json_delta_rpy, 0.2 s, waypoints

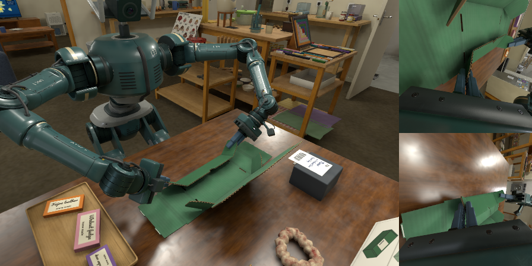R 466 -155 801, -21 72 -66, -23 62 75, 5. L 469 147 792, -19 -72 -66, -26 -62 74, 4. Base. Camera 911 -438 1314, -61 58 -54, 68 73 2

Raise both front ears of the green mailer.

{"right": {"position": {"x": 3.5, "y": 2.8, "z": -7.7}, "rotation": {"roll": 0.0, "pitch": 7.9, "yaw": 0.7}, "grip": 0.00}, "left": {"position": {"x": 3.1, "y": -2.2, "z": -9.8}, "rotation": {"roll": 0.4, "pitch": 7.3, "yaw": 0.0}, "grip": 0.00}, "base": {"forward": 0.0, "left": 0.1, "turn_left": 0.0}}
